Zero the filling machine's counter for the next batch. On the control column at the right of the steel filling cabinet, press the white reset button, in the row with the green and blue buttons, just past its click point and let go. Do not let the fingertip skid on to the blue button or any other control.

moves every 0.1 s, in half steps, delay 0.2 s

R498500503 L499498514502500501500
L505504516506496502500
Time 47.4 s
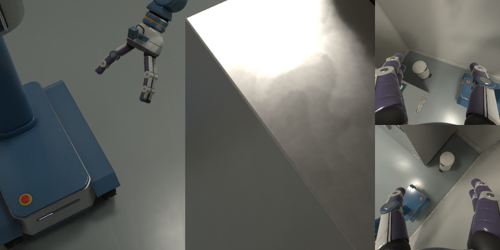C560 R369790396544588485471499404126t500425646i512574647m488574647e300727479 L464814460453553429422512561126t500575645i512426647m488426647e463759579

L507512510507490500500
R498498503 L512522504510484500500
L517528498514478501500
L522532494517474500500
L523536492517472500500
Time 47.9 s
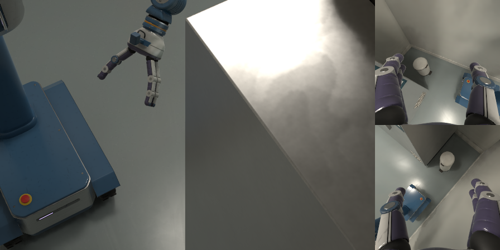C560 R369790396544589486471499404126t500425646i512574647m488574647e300727479 L466818458459557429417508555126t500575645i512426647m488426647e463757577

L523536492517470500500
L523536492517470500500
L525536494517468500500
L526536492517468500500
L524536491517470500500
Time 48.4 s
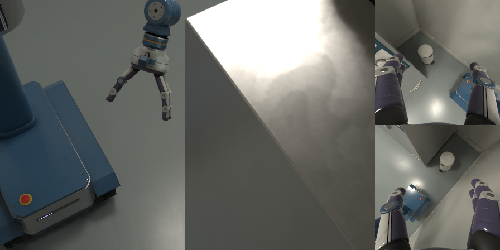C560 R369790396544589485471499404126t500425646i512574647m488574647e300727479 L474828452477568431405500531126t500575645i512426647m488426647e460751566

L526534489517470498500
L530534487517468498500
L529534484516468499500
L529532482514470498500
L528530479512472497500
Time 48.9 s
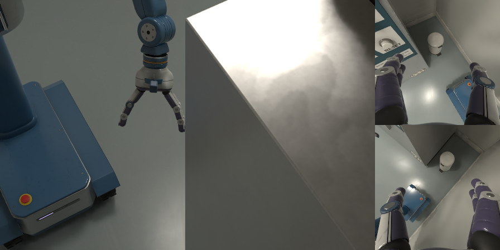C560 R369790396544589485471499404126t500425646i512574647m488574647e300727479 L482840446496579439400497502126t500575645i512426647m488426647e455746549

L524524478510474497500
L520518480507480498500
L515512486505484496500
L512508494504488498500
L507502500
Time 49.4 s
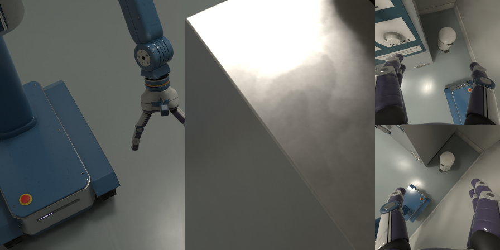C560 R369790396544589485471499404126t500425646i512574647m488574647e300727479 L488848438510584447402499480126t500575645i512426647m488426647e449747531

hold
hold
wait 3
L501496508
L502494511
hold
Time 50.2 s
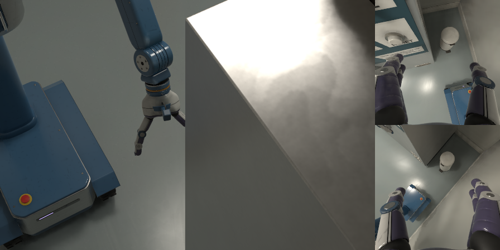C560 R369790396544589486471499404126t500425646i512574647m488574647e300727479 L490848437513585449403500476126t500575645i512426647m488426647e448748527

hold
hold
L502498497
L506498489
L508500486
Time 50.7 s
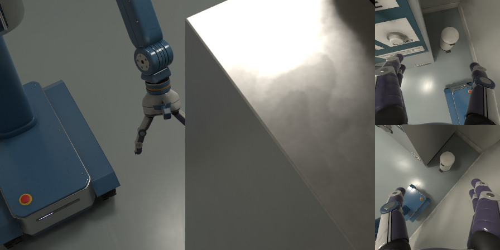C560 R369790396544589486471499404126t500425646i512574647m488574647e300727479 L490848438513585449403500476126t500575645i512426647m488426647e448748528

L509498484
L508498489
L506498495
L505498496
L505496496
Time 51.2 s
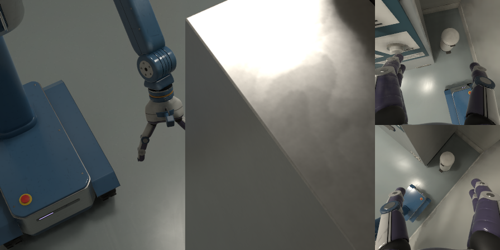C560 R369790396544589486471499404126t500425646i512574647m488574647e300727479 L492848433513585449403500476126t500575645i512426647m488426647e447750523

hold
hold
hold
L493498520
L481498538501500498500
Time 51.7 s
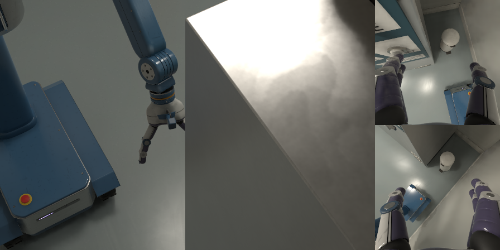C560 R369790396544589485471499404126t500425646i512574647m488574647e300727479 L493848431513585449403500475126t500575645i512426647m488426647e447751522

L469496562507500500500
L460494580513500502500
L454496591518500503500
L453498592519500504500
R498498503 L464498575516498505500
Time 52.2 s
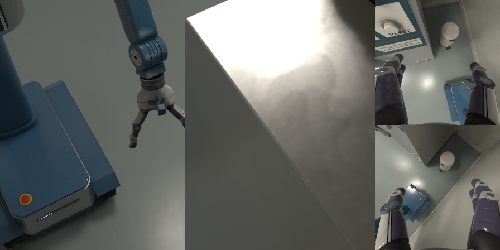C560 R369790396544589486471499404126t500425646i512574647m488574647e300727479 L485848444512588454403500476126t500575645i512426647m488426647e447745531

L477498558513498502500
L489500534
L497500518
hold
hold
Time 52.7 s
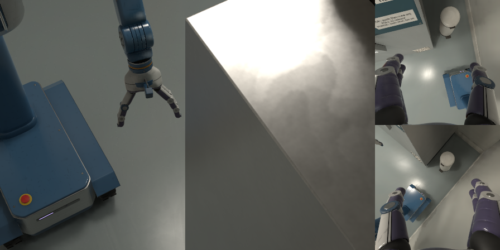C560 R369790396544589486471499404126t500425646i512574647m488574647e300727479 L478848458510592462403501476126t500575645i512426647m488426647e446741542

hold
hold
hold
hold
hold
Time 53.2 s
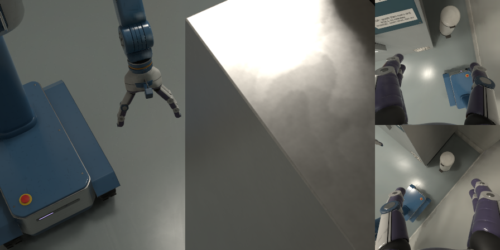C560 R369790396544589486471499404126t500425646i512574647m488574647e300727479 L477848458510592463403501476126t500575645i512426647m488426647e446741542

hold
hold
hold
hold
hold
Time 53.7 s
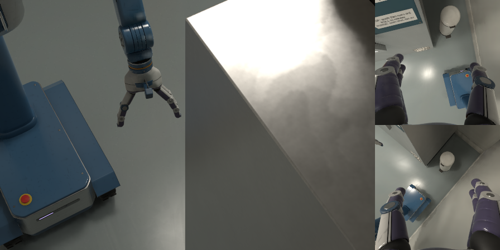C560 R369790396544589486471499404126t500425646i512574647m488574647e300727479 L477848458510592463403501476126t500575645i512426647m488426647e446741541

done
